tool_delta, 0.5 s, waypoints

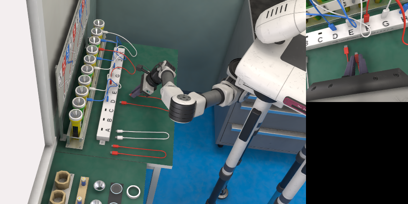R 85 1466 1329, -57 82 4, 7 0 100, 11. Base. Camera 2285, 9 75 66, 99 -12 0

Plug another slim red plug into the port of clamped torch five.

R552518448521500471489 B500500500
